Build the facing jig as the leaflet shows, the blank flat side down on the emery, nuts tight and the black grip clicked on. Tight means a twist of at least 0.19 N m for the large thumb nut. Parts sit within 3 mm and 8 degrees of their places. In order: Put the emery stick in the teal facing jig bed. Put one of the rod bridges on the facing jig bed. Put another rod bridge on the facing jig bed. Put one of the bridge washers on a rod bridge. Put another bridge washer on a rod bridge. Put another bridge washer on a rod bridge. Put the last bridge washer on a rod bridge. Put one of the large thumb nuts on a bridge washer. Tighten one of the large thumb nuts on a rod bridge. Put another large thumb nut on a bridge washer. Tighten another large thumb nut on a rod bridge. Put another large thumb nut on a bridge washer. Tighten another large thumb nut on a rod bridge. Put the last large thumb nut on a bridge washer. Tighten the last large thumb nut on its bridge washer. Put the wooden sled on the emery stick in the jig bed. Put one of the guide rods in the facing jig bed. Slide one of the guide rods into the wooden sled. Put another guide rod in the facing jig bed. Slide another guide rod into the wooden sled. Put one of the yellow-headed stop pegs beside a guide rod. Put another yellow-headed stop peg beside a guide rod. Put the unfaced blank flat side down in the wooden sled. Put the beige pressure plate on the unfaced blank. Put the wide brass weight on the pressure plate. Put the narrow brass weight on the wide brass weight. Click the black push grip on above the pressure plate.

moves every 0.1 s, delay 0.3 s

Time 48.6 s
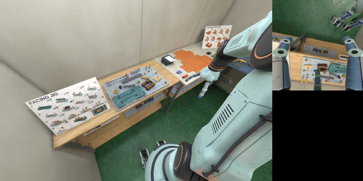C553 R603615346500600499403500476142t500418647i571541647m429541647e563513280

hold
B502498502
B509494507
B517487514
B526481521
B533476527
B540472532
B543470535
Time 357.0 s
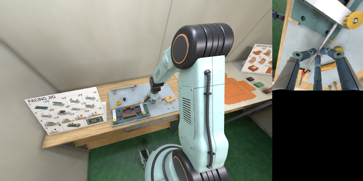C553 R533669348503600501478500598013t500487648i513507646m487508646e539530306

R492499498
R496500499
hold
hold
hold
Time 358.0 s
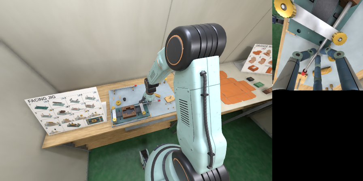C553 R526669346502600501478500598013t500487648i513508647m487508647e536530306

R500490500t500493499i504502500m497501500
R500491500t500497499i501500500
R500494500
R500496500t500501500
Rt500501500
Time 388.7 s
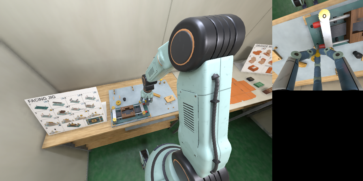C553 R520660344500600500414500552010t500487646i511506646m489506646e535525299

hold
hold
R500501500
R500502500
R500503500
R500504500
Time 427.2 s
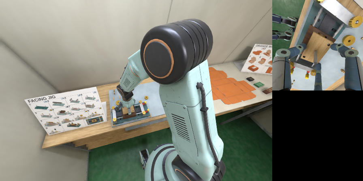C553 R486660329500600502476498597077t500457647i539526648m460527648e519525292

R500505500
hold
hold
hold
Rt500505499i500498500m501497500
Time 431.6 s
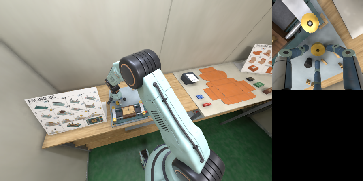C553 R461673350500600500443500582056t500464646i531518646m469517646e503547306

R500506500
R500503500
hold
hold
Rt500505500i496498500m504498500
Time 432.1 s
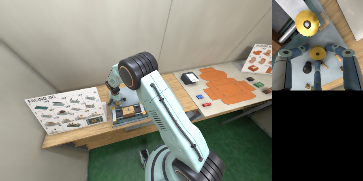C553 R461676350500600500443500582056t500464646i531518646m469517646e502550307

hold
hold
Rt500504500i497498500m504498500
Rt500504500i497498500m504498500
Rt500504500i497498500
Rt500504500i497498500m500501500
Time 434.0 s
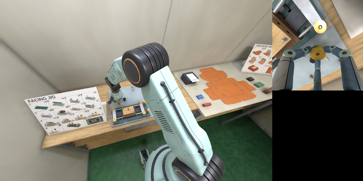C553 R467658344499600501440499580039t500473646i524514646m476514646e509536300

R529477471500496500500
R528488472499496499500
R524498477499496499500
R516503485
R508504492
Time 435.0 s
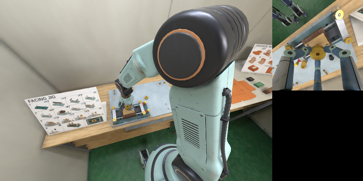C553 R485648326500600500434500575039t500473646i524514646m476514646e524519285

hold
R500499500500499500500
hold
Ri480490491m520487490
hold
R500500499
R500501499
R500502500
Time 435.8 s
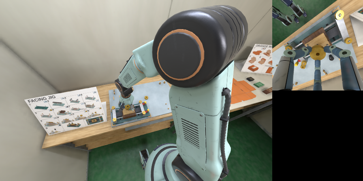C553 R485648326500600500433500574039t500473646i524514646m476514646e524519285

R501505500
R501506500
R500505500
R500503500
hold
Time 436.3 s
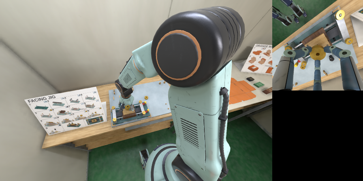C553 R486650326500600500433500574039t500473646i524514646m476513646e523520286

hold
hold
R500502500
R500506500
R500511500
R500515500
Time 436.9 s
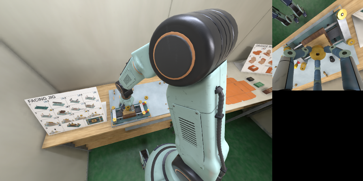C553 R486651326500600500433500574039t500473646i524514646m476513646e523521287

R500515500
R500514500
R500509500
R500505500
hold
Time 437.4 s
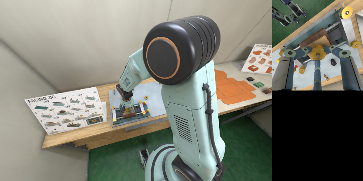C553 R486658326500600500433500574039t500473646i524514646m476513646e519524291

hold
R500500500t500513495i485491494m516491493
Rt500504498i495497498m506497498
Rt500499500i501501500m499500500
Rt500497500i503502500m497501500
Rt500495500i504502500m496502500
Rt500491500i508504500m493504500
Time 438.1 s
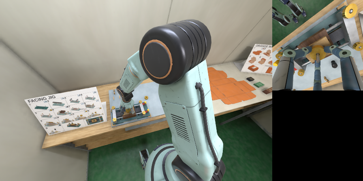C553 R486660326500600500433500574042t500472646i525515646m474514646e519525292

Ri506503500m495504500
Rm497502500
Rt500499500m499501500
hold
hold
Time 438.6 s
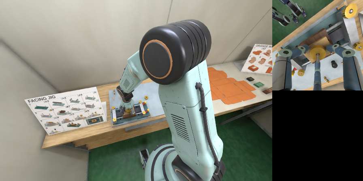C553 R486660326500600500433500574058t500463646i532519646m468518646e519525292

R500496500t500504500i497498500m504498500
R501491500
R502482502t500504500m504498500
R505475505t500504500i497498500m504498500
R512475512i497498500
R520480519
R527492526t500504499i495497499m505497498
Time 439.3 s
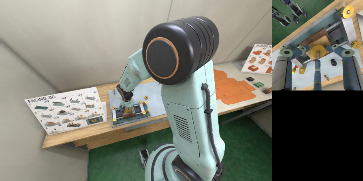C553 R486655327500600500433500574051t500467646i529517646m472516646e523521288

R531503531t500501500i499499500m500499500
R533510534t500504499i495497499m506496498
R535513535t500498501i501501501m498501501
R535515534i501501501
R533517532
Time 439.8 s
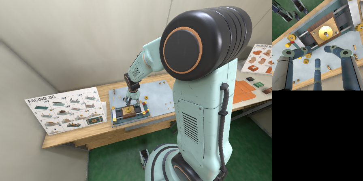C553 R499649339499600500433500574041t500471646i525514646m476514646e529522292

R530523530t500499500
R528528528
R524530523
R519529518501500499500
R512522511
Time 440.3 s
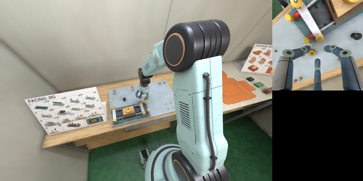C553 R518661358499600499433500574044t500470647i526515646m474515646e534531307

R505513506
R502505502
R501502500
hold
hold
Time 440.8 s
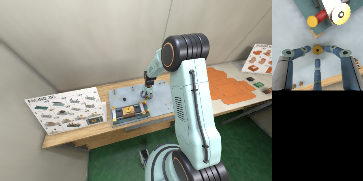C553 R524671364500600500433500574044t500470646i526515646m474515646e536538314

hold
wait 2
R500502500
R500504500
R499508501
R499510501
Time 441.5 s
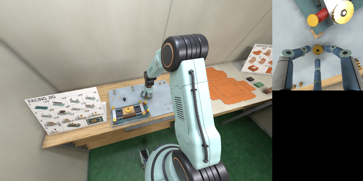C553 R524672364500600500433500574044t500470646i526515646m474515646e536539314

R500509500
R500506500
R500504500
hold
hold
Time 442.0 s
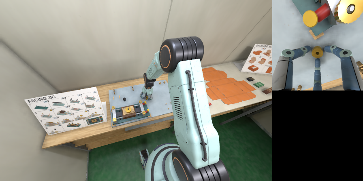C553 R524676364500600500433500574044t500470646i526515646m474515646e535541317

hold
Rt500505500i496498500m504498500
hold
Rt500505500i496497500
Rt500505500i496497500m504498500
Rt500505500i496497500m504498500
Rt500505500i496498500m504498500
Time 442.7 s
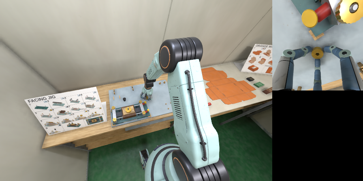C553 R524676364500600500433500574037t500474646i523513647m477513646e535542317

Rt500499500i498499500m499500500
R500500500t500507497i492496496m508495496
Rt500513494i484491492m516491492
Rt500519491i479488487m522487487
R500497500t500517492m521488488
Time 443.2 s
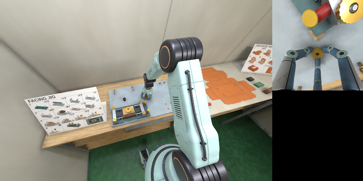C553 R524676364500600500433500574030t500477647i519511647m480512647e535542317

R499493499i480488488
R496485495i480488489m520488489
R491475490
R484466485
R478462480
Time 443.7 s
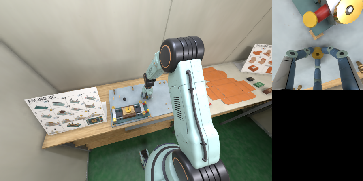C553 R523673363500600500433500574027t500479646i518510646m481511646e535539315

R474465475
R471472471
R468478468
R465483466
R464486465
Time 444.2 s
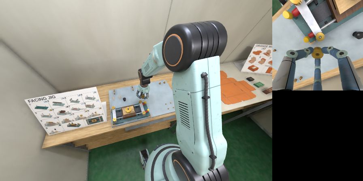C553 R509654350500600501433500574027t500479646i518510646m481511646e532526299

R463487464
R466490466
R470495470
R477500478
R486503488
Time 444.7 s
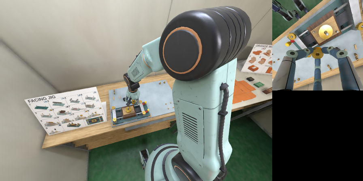C553 R492647333501600501433500574027t500479646i518510646m481511646e527519287

R495504495
R499502498
hold
hold
R500500500
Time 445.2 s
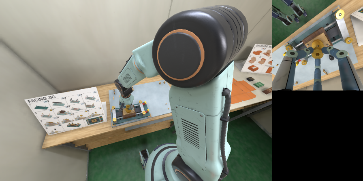C553 R485648326500600500433500574027t500479646i518510646m481511646e524519285

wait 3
R499501500
R499503500
R500505500
R500506500499500499500
R500506500
R499504500
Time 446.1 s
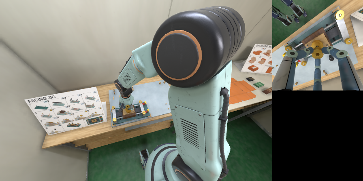C553 R485649326500600500433500574027t500479646i518510646m481511646e523520286

hold
R500500500
hold
Rm519487489
hold
R500503500
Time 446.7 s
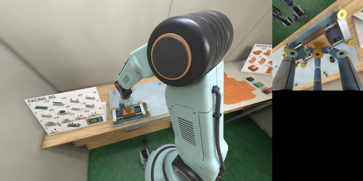C553 R485651326501600499433501574027t500479646i518510646m481511646e522521287

R500506500
R500510500
R500512500
R500510500
R500506500
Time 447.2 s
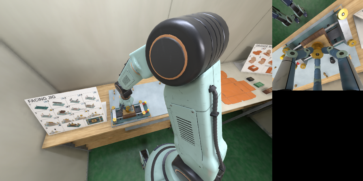C553 R485654326501600499433501574027t500479646i518510646m481511646e521522288

hold
hold
hold
Rt500513494i485491492m515491492
Rt500504498i495497498m505497498
Rt500499500i501500500m499500500
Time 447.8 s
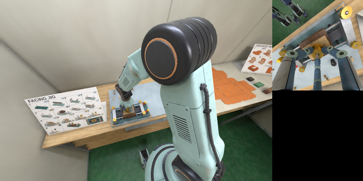C553 R485657326501600499433501574029t500478646i519511646m480511646e520524290

Rt500497500i503502500m497501500
Rt500497500m498501500
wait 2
R500497500i501500500
R500492500t500499500i501501500m499501500
R499483503i502501500
R497478508
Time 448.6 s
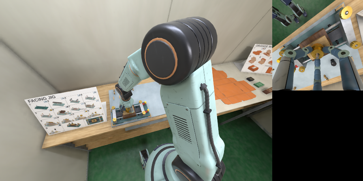C553 R485657326501600499433501574035t500474646i521512646m478512646e520523290

R494482518
R491491527i501500501
R488506535
R487518538501500501500
R487526539
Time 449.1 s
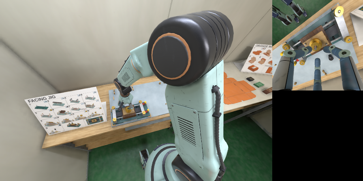C553 R483648332501600499433501574037t500473646i523513646m477513646e521522289

R488529537
R489530534
R490527527
R494519517
R498511508
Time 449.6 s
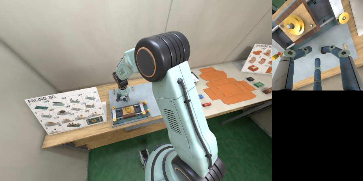C553 R476660352501600499433501574038t500473646i524513647m477513646e513538305

R499505503
hold
hold
R500500500
hold
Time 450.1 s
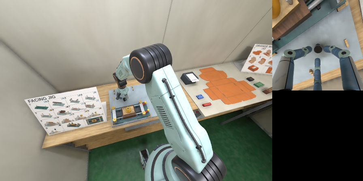C553 R474667358500600500433500574038t500473646i524513647m477513646e511544309

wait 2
R500502500
R500505500
R500510500
R500513500
R500512500
R500508500
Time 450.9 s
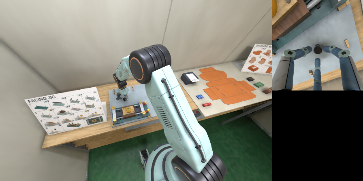C553 R474670358500600500433500574038t500473646i524513647m477513646e511545310

hold
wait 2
Rt500504501i495498500m503498501
hold
Rt500505500i495497500m504498500
Rt500506500i495497500m505497500
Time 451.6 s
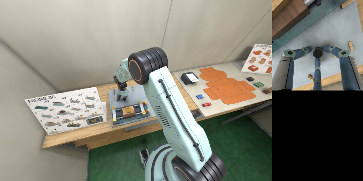C553 R474673358500600500433500574037t500474647i523513647m477513646e510547311

Rt500506500i495497500m505497500
Rt500506500i495497500m505498500
Rt500506497i492495496m508496496
Rt500517491i478487486m521488487
Rt500526483i467481474m532481475
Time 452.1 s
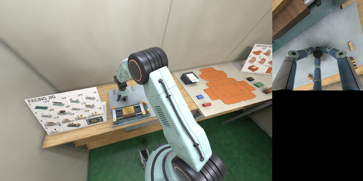C553 R474673358500600500433500574025t500480648i518510648m482510647e510547311

Rt500528482i465480472m534480473
R500497499
R500493498
R502484493
R506474484
